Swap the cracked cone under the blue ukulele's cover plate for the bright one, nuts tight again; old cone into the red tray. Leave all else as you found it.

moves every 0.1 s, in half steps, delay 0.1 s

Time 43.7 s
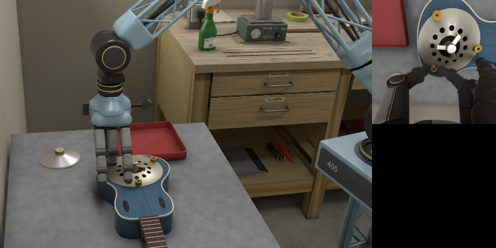C528 R466676532500600500524500403019t500478676i530607670m500520678r470607670e557540556

R500498500500504500500t500499500i500510492r500510493
R500498500500524500500i500506495r500506495
R502498499500550500500
R501500498500574500500r500501499e501490473
R499500498500590500500i500501499r500505496
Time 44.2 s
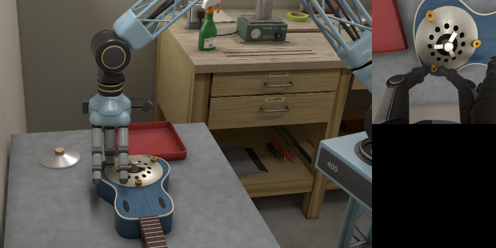C528 R466675532500600500507500400020t500477676i530623658m500521678r470621660e557539554

R498500501498598501500r500505496
R499498498498598501500
R502498499499598498500
R500500500499598498500
R498498501500598500500
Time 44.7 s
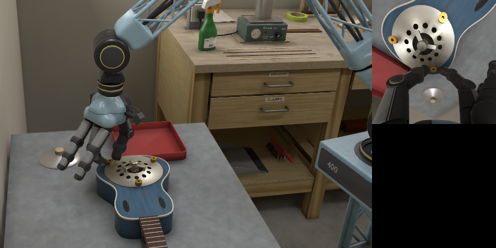C528 R466675532500600500429500429020t500477676i530624657m500521678r470624658e557535543

R500496500500598500500
R502496499499598498500
R500500500499598498500e497496466
R500500500500598500500
R501500502500598500500
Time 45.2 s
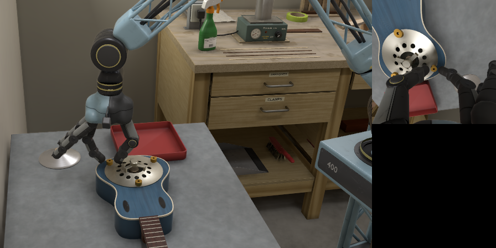C528 R466675532500600500401500511020t500477676i530624657m500521678r470623658e556534532

R500500500500598500500
R500504500500598500500
R500504500499598498500
R500502500499598498500
R500502500500592500500
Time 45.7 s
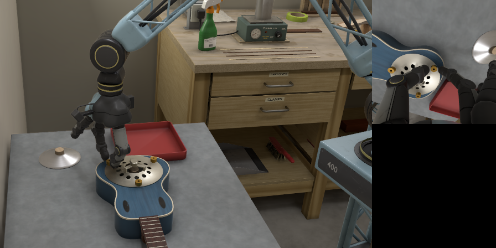C528 R466675532500600500446500584020t500477676i530624657m500521678r470623658e555533522

R502500499500572500500
R500500500500550500500t500502500m500497500e498500484
R498500501500524500500t500505500m500495500
Rm500495500
Rt500501500m500499500
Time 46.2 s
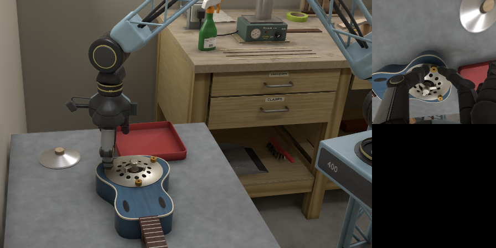C528 R466676532500600500500500600017t500478676i530624657m500518678r470623658e555533516

Rt500503499i500498502m500495498r500499500
Rt500504498i500493506m500492497r500495504
Ri500493506r500493506
Rt500504499i500492506r500495504
R502500499500494500500i500492506r500497502
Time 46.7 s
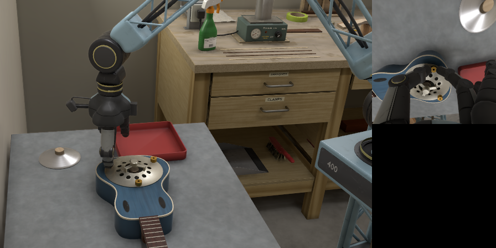C528 R466676532500600500500500600011t500481675i530619662m500515678r470616665e554533516

R502500499502472499500i500492506r500497502
R500500500502446499500i500492505r500497502
R499500498500424500500i500492505m500493498r500495503
R500500500500408500500
R500500500500402500500i500494503r500496503
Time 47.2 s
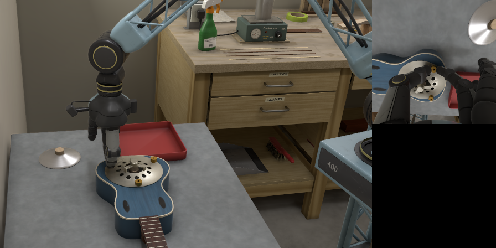C528 R466676532500600500466500594010t500482675i530607670m500515678r470611668e555533519

R500500500500402500500r500496503
R500502500500402500500i500496502r500497502e504502548
R502502499501400502500r500501499
R500500500500400500500
R500500500500402500500r500501499
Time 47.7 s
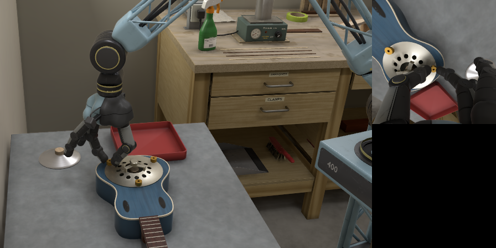C528 R466676532500600501406500533010t500482675i530601673m500515678r470605672e556533530

R500502500500402500500r500498501
R502500499500402500500
R502500499500402500500t500504499r500497502
R500500500500402500500
R500500500500402500500e503512551
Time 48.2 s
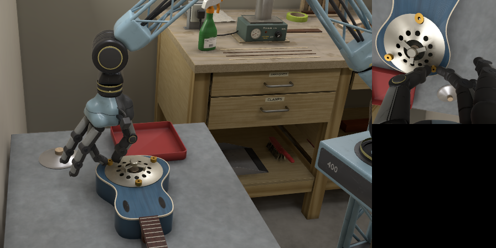C528 R466676531500600501415500447010t500482675i530600674m500515678r470605672e556535540

R500500500500404500500
R500502500498416501500
R500502500498428501500t500503499m500495498
R500502500501442502500t500501500m500499500
R500502500501454502500t500499500m500501500
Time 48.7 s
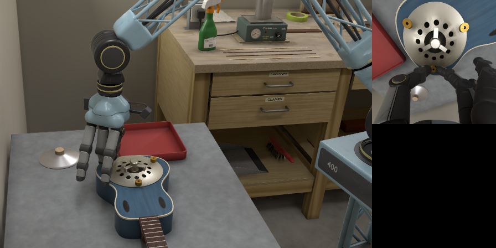C528 R466676532500600500479500402010t500482676i530600674m500515678r470604673e557538551

R500504500500464500500
R500504500500472500500t500502500i500524484m500497499r500521485
R500504500500474500500t500505498i500519488m500492497r500516489
R502500499500476500500i500506496m500491497r500505496
R500502500500480500500i500497502r500496503
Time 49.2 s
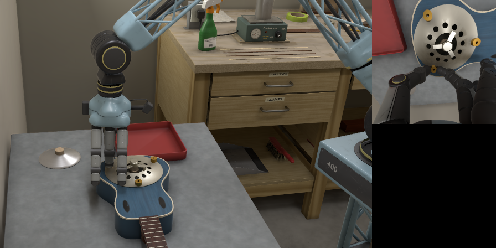C528 R466676532500600500512500401011t500481676i530618663m500516678r470617663e557539555

R500502500500484500500i500497502r500494504
R500500500500490500500i500501499r500492505
hold
Ri500502498r500492505
Rr500493504
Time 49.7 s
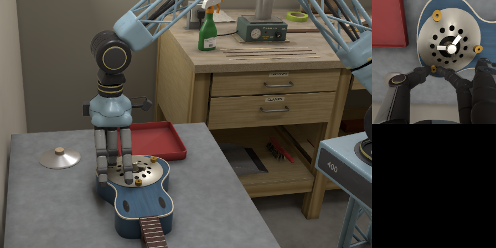C528 R466676532500600500524500403010t500481675i530608670m500515678r470608669e557540557

hold
hold
R500498500r500498501
R500496500
R500494500
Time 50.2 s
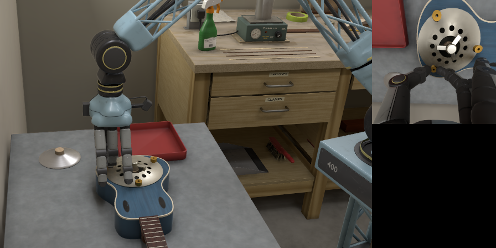C528 R466676532500600500524500403010t500481675i530605672m500515678r470601673e557540557

hold
hold
hold
R500494500
R499488498
R493478496500504500500
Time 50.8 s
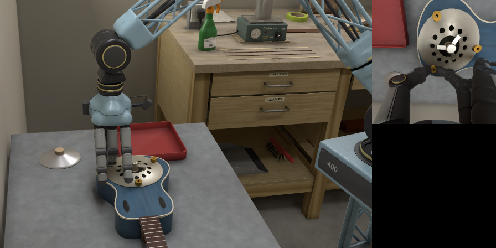C528 R466675532500600500524500403010t500481675i530605672m500515678r470601673e558540557

R481476492500508500500
R449492480500522500500
R422516469500536500500
R408546464500542500500
R419564467500538500500e422570471
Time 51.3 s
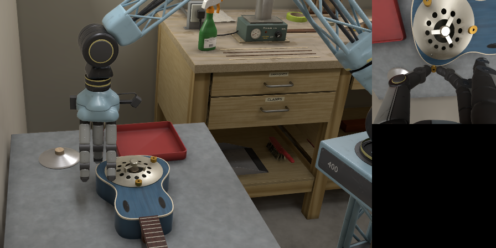C528 R456673528500600500509500400010t500481675i530605672m500515678r470601673e552543553

R447570481500526500500
R475564490501512502500
R493544498
R500522500501500502500
R500510500
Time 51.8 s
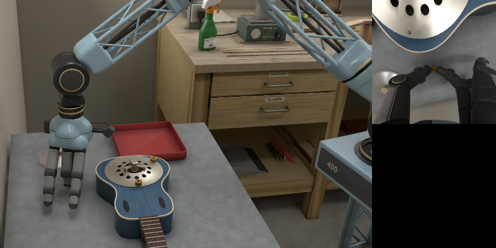C528 R444688523500600500489500401010t500481675i530605672m500515678r470601673e538556548

hold
hold
hold
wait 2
R500502500
R500504500
